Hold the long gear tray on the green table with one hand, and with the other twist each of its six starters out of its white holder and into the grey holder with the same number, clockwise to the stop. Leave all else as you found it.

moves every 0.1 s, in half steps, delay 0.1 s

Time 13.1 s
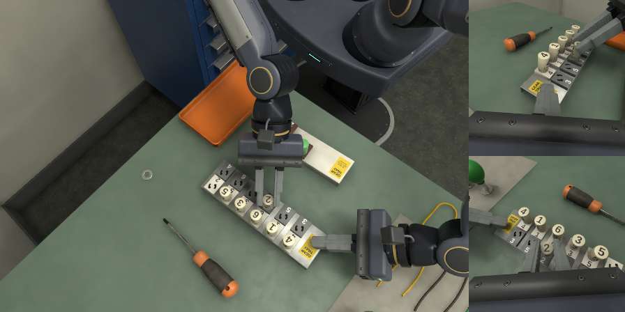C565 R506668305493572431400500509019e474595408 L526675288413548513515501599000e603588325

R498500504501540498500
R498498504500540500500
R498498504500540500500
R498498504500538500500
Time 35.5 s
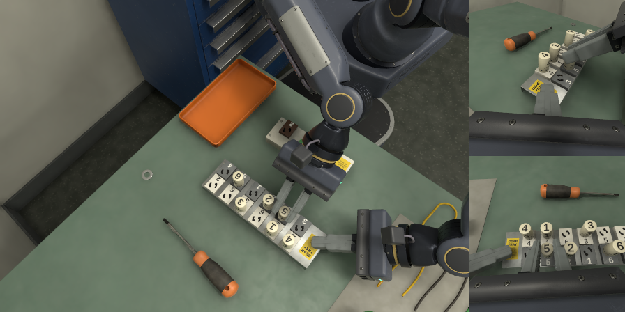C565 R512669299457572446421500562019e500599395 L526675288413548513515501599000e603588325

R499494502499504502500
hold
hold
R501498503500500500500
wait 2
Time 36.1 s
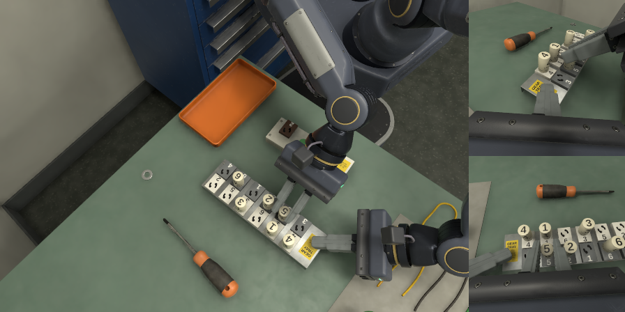C565 R512669299455572447424500565019e502600395 L526675288413548513515501599000e603588325

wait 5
R499498502500500500510
R499498502500500500507
hold
hold
R501500503
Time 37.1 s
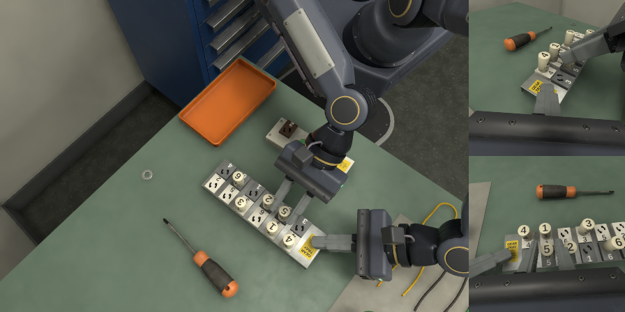C565 R512668299455572447424500565029e502600395 L526675288413548513515501599000e603588325

hold
R501498503
R499486502
R496476498
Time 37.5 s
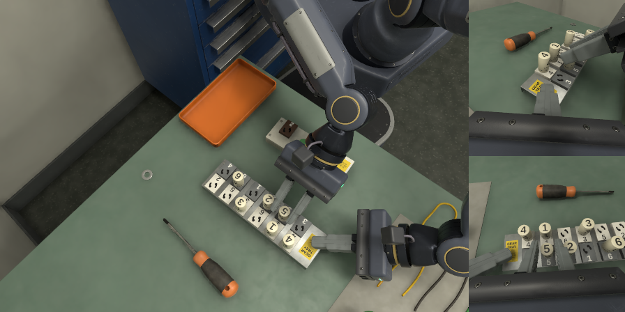C565 R512668299455572448424500565026e502600395 L526675288413548513515501599000e603588325

R489472487499496502500
R479476475499492502500
R476484472
R479494475
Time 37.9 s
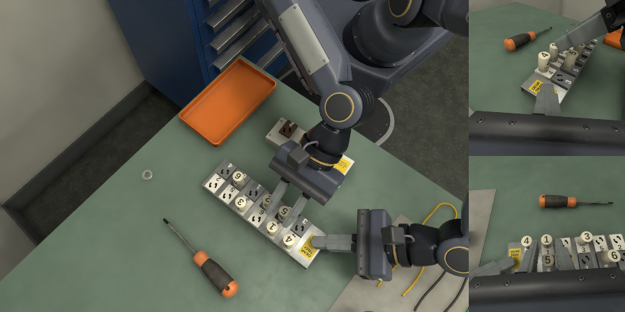C565 R509663296456572446422499562026e501599395 L526675288413548513515501599000e603588325

R486500484
R491500491
hold
hold
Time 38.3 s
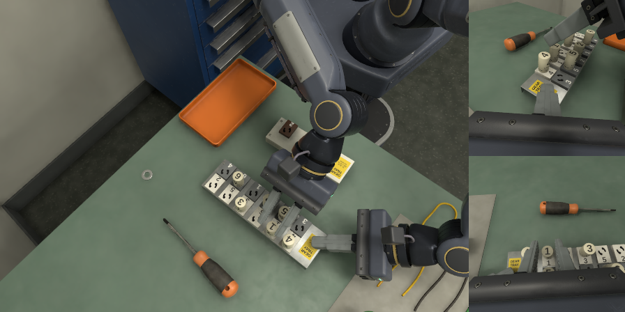C565 R506663292456572446422499562026e501602394 L526675288413548513515501599000e603588325

R501502503
R499514502
R499524502500498500500
R499524502
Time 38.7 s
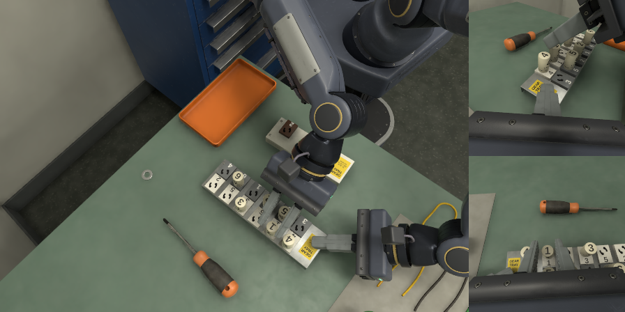C565 R506665292457572446422499562026e501602394 L526675288413548513515501599000e603588325

R500516500
R500510500
hold
hold
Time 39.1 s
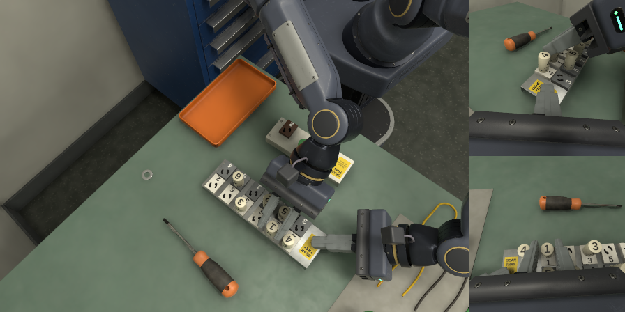C565 R506669292457572445421499561026e501604393 L526675288413548513515501599000e603588325

R501498503500500500473
hold
hold
hold
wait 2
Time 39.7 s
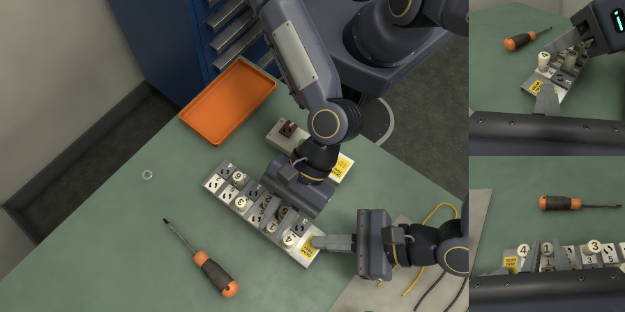C565 R506669292457572445421499562019e501604393 L526675288413548513515501599000e603588325

R499498502500498500500
R502498501500484500500
R502498501500468500500
R502498501500460500500
R502498501500460500500
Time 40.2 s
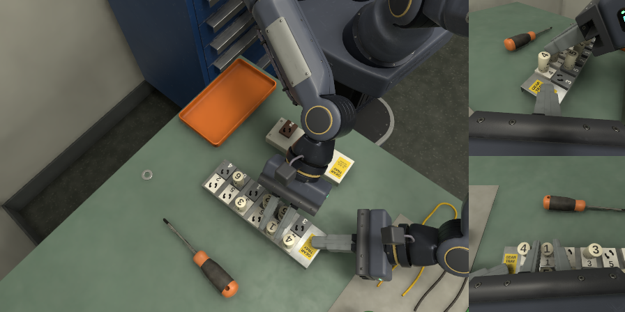C565 R506669292464572441415500552019e496603395 L526675288413548513515501599000e603588325

R502498501500460500500
R502498501500460500500
R502498501500460500500
R502498501500460500500
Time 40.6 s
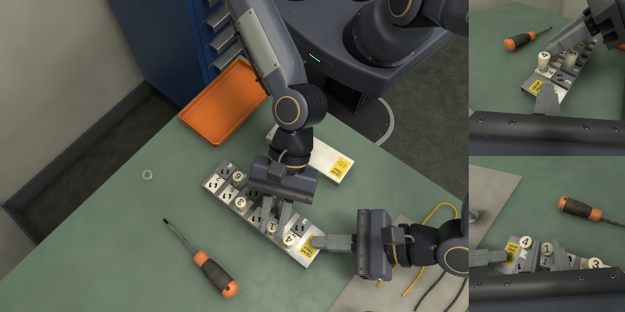C565 R507669292483572433403500525019e486602399 L526675288413548513515501599000e603588325

R501498503500460500500
R501498503500460500500
R501500503500460500500
R501500503500458500500
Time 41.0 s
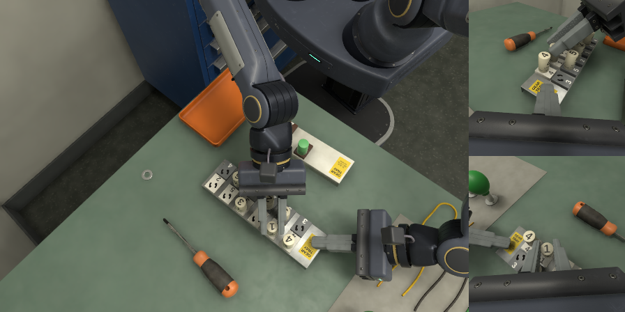C565 R507668292504572431400500495019e476606402 L526675288413548513515501599000e603588325

R501500503500460500500
R501500503500464500500
R499498502500474500500
R499496502500486500500
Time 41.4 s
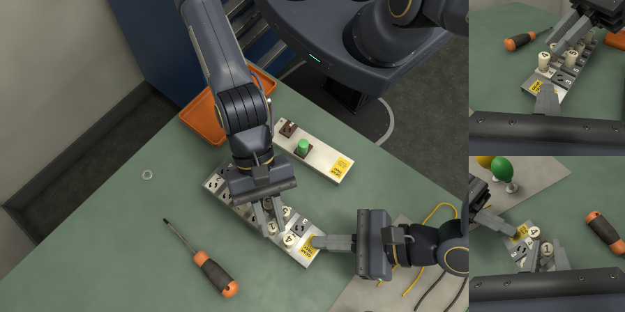C565 R508668292524572435406500466019e468617404 L526675288413548513515501599000e603588325

R497492501
R499488502499502502500
R499490502499504502500
R501494503
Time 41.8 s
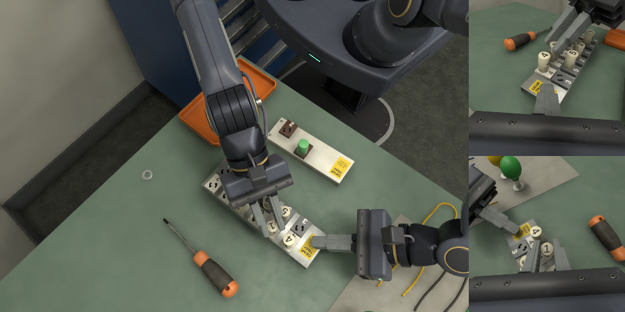C565 R508667292527572436408500461019e468618404 L526675288413548513515501599000e603588325

hold
hold
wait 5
R501488503
R500472504
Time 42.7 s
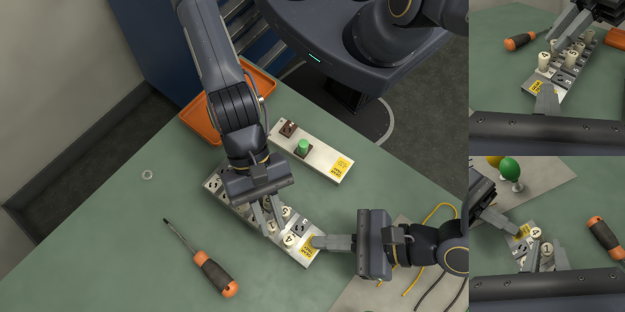C565 R508667292526572436408500462019e468618404 L526675288413548513515501599000e603588325

R495452513
R488444527
R476458553
R468482574
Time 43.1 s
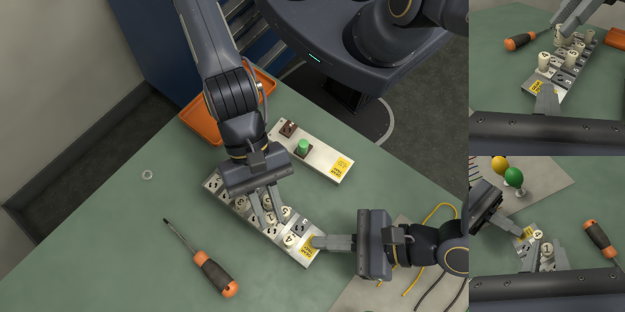C565 R507658295526572435407500462019e466612407 L526675288413548513515501599000e603588325

R465510574
R473534563501500498500
R485548537
R494546515
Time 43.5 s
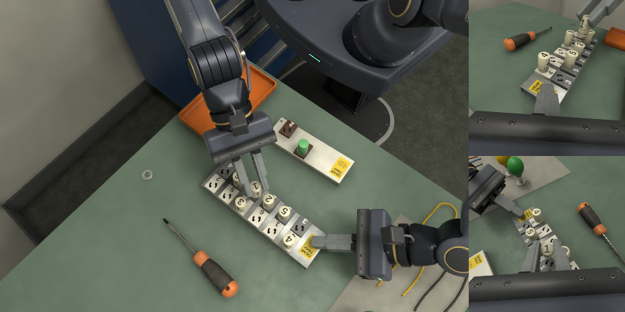C565 R500659309526572435407500462019e455608419 L526675288413548513515501599000e603588325

R500534504
R501518503
R499508502
hold
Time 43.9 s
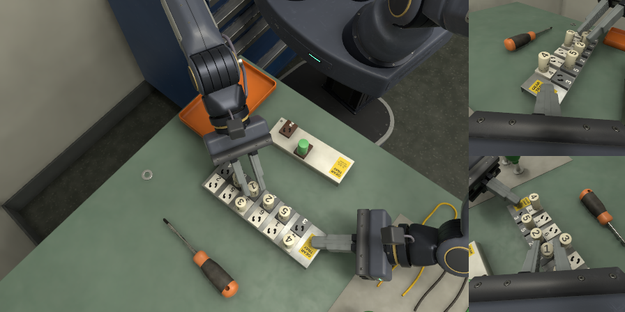C565 R500667311526572436407500462019e454611419 L526675288413548513515501599000e603588325

hold
hold
R501500503
R501504503500502500500
R499508502
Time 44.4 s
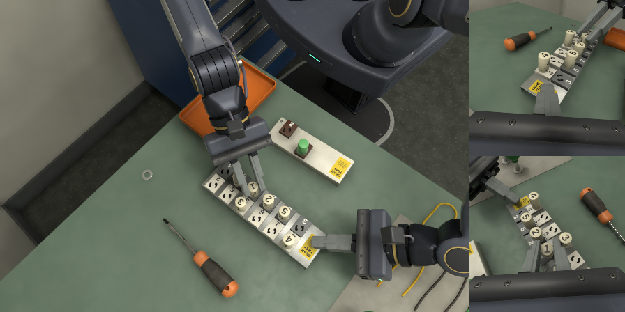C565 R500667311526572436407500462019e454611419 L526675288413548513515501599000e603588325

R500508500
hold
hold
R499500502500516500500
